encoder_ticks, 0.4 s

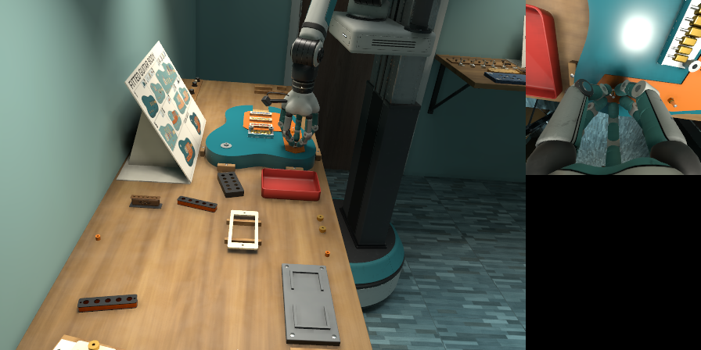R joints -58 52 93 0 35 -164, 360 481 70, 0 0 -100, -74 -67 0, 20, tips 0 -18 146, 17 -6 146, 11 14 146, -10 14 146, -17 -6 146. Torso joints 830. Base. Camera 600 1634 600, -11 -87 -49, -99 9 7
1388,2640,3109,2047,2442,184,20,0,-18,146,17,-6,146,11,14,146,-10,14,146,-17,-6,146,830,0,0,2048

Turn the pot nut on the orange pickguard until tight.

1389,2655,3103,2047,2432,183,19,0,-17,146,16,-5,146,11,13,146,-10,13,146,-17,-5,146,830,0,0,2048
